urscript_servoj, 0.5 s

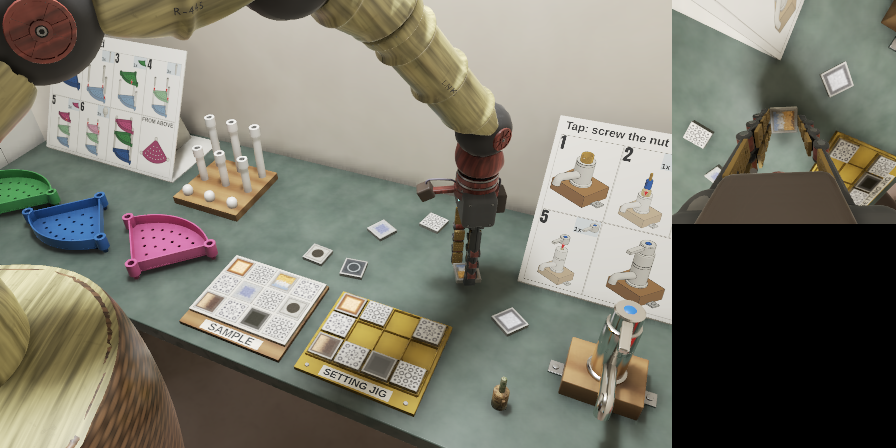R joints 53 58 23 59 0 39 33, 461 -580 52, 0 0 -100, -100 -6 0, 43. Torso joints 429. Camera -285 -439 773, 76 9 -64, 7 -100 -6
servoj([0.9328, 1.0122, 0.3949, 1.0361, 0.0008, 0.6869, 0.5764])
rq_move(171)
set_torso([0.429])

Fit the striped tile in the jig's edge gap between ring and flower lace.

servoj([0.9400, 0.8840, 0.4731, 1.1819, 0.0047, 0.5977, -0.2362])
rq_move(181)
